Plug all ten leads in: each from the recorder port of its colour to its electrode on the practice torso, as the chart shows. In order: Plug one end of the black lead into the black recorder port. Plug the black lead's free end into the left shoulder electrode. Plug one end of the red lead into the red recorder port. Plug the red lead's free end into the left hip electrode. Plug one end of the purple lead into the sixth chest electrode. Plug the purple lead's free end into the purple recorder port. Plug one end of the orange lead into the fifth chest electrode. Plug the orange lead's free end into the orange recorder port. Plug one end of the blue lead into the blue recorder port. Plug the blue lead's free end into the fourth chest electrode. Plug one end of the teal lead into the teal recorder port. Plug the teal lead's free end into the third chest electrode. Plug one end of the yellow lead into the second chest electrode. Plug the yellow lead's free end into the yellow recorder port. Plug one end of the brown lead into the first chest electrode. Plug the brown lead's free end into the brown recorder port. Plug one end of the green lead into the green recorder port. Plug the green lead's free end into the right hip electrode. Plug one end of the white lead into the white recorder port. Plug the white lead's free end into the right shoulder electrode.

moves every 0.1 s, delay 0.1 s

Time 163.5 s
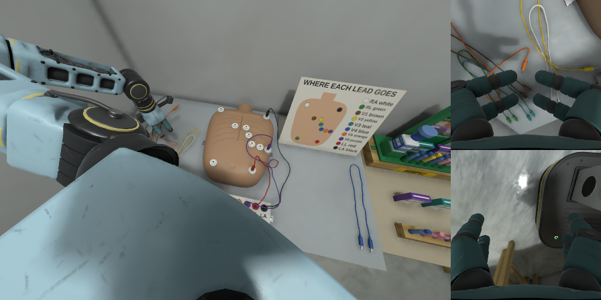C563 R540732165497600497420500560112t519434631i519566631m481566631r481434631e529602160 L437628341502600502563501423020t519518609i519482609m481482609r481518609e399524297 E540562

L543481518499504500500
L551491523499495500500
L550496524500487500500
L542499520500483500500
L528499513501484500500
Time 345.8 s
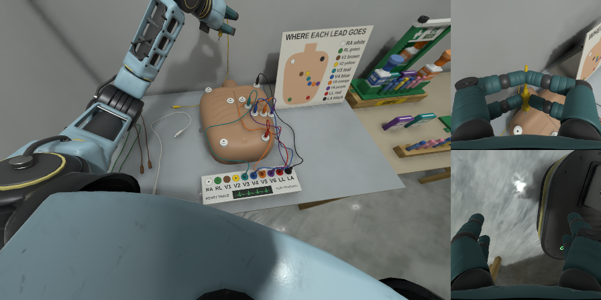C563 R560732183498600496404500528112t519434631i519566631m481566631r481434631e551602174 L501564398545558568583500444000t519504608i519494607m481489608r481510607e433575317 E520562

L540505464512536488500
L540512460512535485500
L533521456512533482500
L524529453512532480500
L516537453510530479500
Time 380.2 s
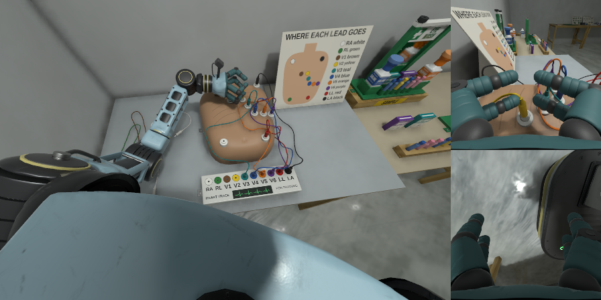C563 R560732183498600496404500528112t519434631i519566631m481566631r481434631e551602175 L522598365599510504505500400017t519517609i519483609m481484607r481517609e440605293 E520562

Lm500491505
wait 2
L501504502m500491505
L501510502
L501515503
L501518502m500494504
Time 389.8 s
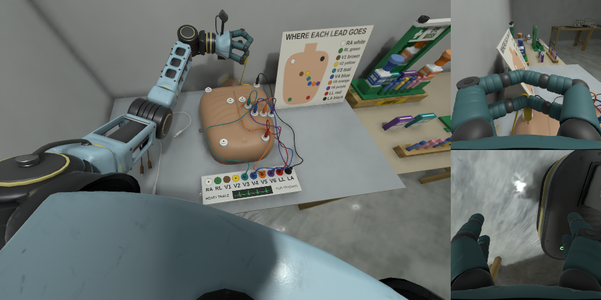C563 R560732183498600496404500528112t519434631i519566631m481566631r481434631e551602174 L525577390599510504505500400000t519502609i519493611m481496606r481509605e451582314 E520562

L500501501500496501500
L499503504500491502500
L499505508500485504500
L499507510500480505500
L499508512499475507500
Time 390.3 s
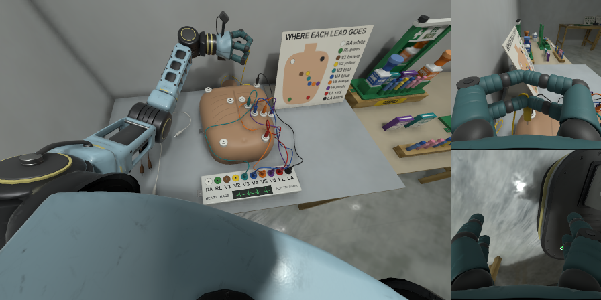C563 R560732183498600496404500528112t519434631i519566631m481566631r481434631e551602174 L525579392598513514514500401000t519502609i519493611m481496606r481509605e450585313 E520562

L498509513498470507500
L498508514497467508500
L498507514497465507500
L499506514496464507500
L499505514496464506500
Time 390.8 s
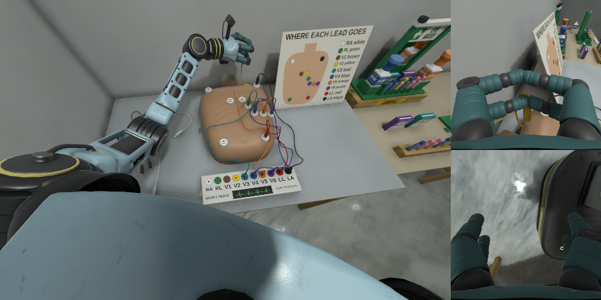C563 R560732183498600496404500528112t519434631i519566631m481566631r481434631e551602174 L525583399583525550552500414000t519502609i519493611m481496606r481509605e445593307 E520562

L499504514496465505500
L498504515496466505500
L497505516495469504500
L495506517495473504500
L494507517496478503500
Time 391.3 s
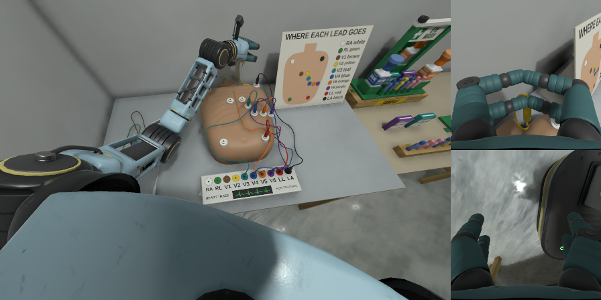C563 R560732183498600496404500528112t519434631i519566631m481566631r481434631e551602174 L523586406553534578583500444000t519502609i519493611m481496605r481509605e454596304 E520562

L494507517497484502500
L494508516
L494507516
L494507514
L495506511
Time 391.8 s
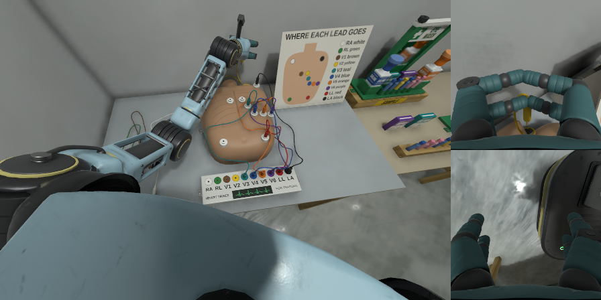C563 R560732183498600496404500528112t519434631i519566631m481566631r481434631e551602174 L521588413538537585591500459000t519502609i519493611m481496606r481509605e462593304 E520562

L496503507
hold
hold
hold
hold
L500496501501495500500
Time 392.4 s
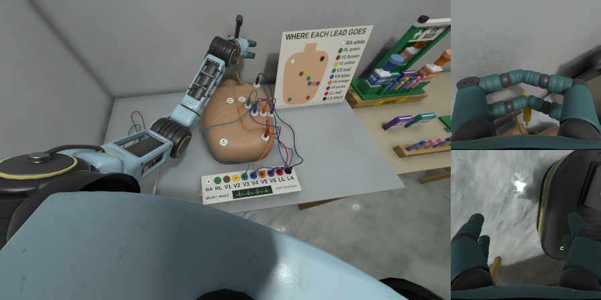C563 R560732183498600496404500528112t519434631i519566631m481566631r481434631e551602174 L520590415538537585591500459000t519502609i519493611m481496606r481509605e462592306 E520562

L501494503502490499500
L503490505504484498500
L504488506505479498500
L505485506506478499500
L505484505506480499500
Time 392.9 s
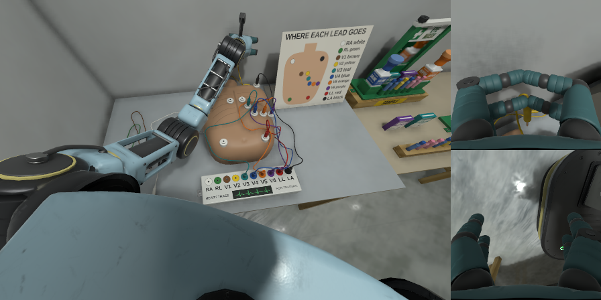C563 R560732183498600496404500528112t519434631i519566631m481566631r481434631e551602174 L520587417524534591597500474000t519502608i519493611m481496606r481509605e468591305 E520562

L505482504
L504483504503492500500
hold
L501493501
hold
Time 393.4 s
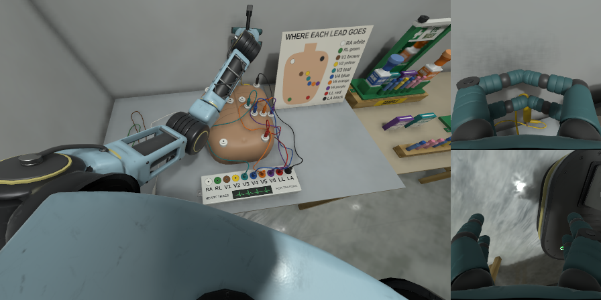C563 R560732183498600496404500528112t519434631i519566631m481566631r481434631e551602174 L522582419510529595599501489000t519502608i519493611m481496606r481509605e475585305 E520562

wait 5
L498499499
hold
hold
hold
hold
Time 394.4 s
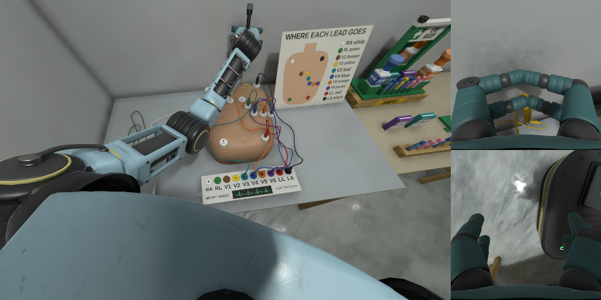C563 R560732183498600496404500528112t519434631i519566631m481566631r481434631e551602174 L522581419510529595599501489000t519502608i519493611m481496606r481509605e476585305 E520562

L499498499
L499496499
L499494499500500499500
L500492500
L500491500
L500491500
L500491499
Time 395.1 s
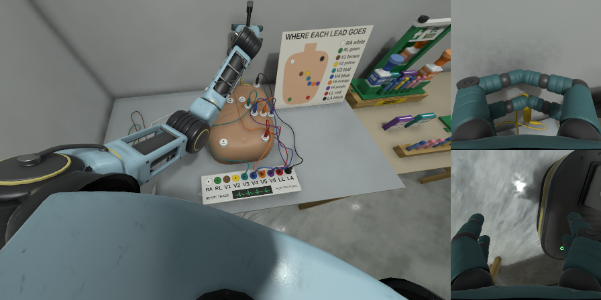C563 R560732183498600496404500528112t519434631i519566631m481566631r481434631e551602174 L522579420510529595599500489000t519502608i519493611m481496606r481509605e476584305 E520562

L500490499
L500490499
L500491499
L500491499
L500490499
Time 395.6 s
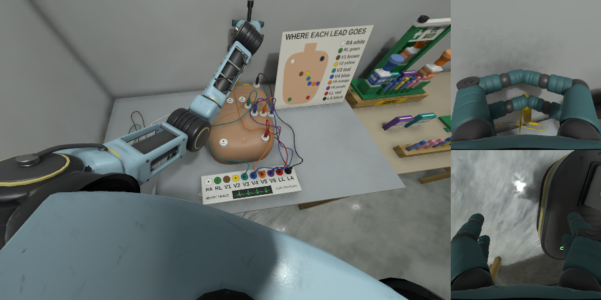C563 R560732183498600496404500528112t519434631i519566631m481566631r481434631e551602174 L522576420510529595599500489000t519502608i519493611m481496606r481509605e477583306 E520562

L500490499
L500489499
L499499498
L499501498
hold
